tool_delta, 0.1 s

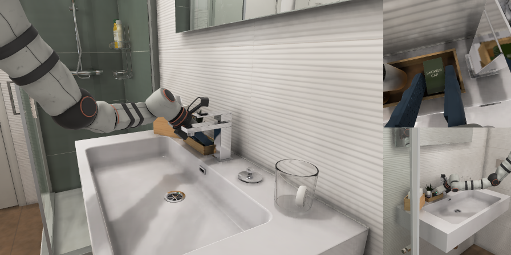R 49 278 773, 66 71 27, 47 -10 -88, 37. Camera 1170, 0 28 96, 100 1 0

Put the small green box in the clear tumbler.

R500500500500500500482
